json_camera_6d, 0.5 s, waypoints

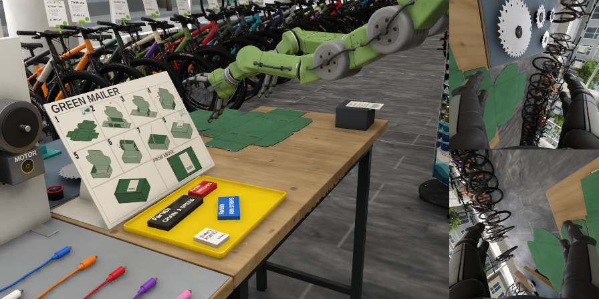R 130 -280 1875, -46 41 78, 31 90 -30, 126, tips 18 -74 147, 18 74 147, -18 74 147, -18 -74 147. L -76 -168 1579, -62 38 69, -55 -84 -3, 126, tips 18 74 147, 18 -74 147, -18 -74 147, -18 74 147. Base. Camera 1341, -4 -94 -34
{"right": {"position": [0.130, -0.280, 1.875], "rotation": [0.831, -0.103, 0.547, 0.307, 0.904, -0.297], "gripper": 0.126, "thumb": [0.018, -0.074, 0.147], "index": [0.018, 0.074, 0.147], "middle": [-0.018, 0.074, 0.147], "ring": [-0.018, -0.074, 0.147]}, "left": {"position": [-0.076, -0.168, 1.579], "rotation": [-0.564, 0.399, -0.722, -0.547, -0.836, -0.034], "gripper": 0.126, "thumb": [0.018, 0.074, 0.147], "index": [0.018, -0.074, 0.147], "middle": [-0.018, -0.074, 0.147], "ring": [-0.018, 0.074, 0.147]}, "base": [0.000, 0.000, 0.000]}

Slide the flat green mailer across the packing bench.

{"right": {"position": [0.131, -0.257, 1.883], "rotation": [0.831, -0.103, 0.547, 0.308, 0.904, -0.298], "gripper": 0.126, "thumb": [0.018, -0.074, 0.147], "index": [0.018, 0.074, 0.147], "middle": [-0.018, 0.074, 0.147], "ring": [-0.018, -0.074, 0.147]}, "left": {"position": [-0.075, -0.146, 1.587], "rotation": [-0.564, 0.399, -0.723, -0.548, -0.836, -0.034], "gripper": 0.126, "thumb": [0.018, 0.074, 0.147], "index": [0.018, -0.074, 0.147], "middle": [-0.018, -0.074, 0.147], "ring": [-0.018, 0.074, 0.147]}, "base": [0.000, 0.000, 0.000]}
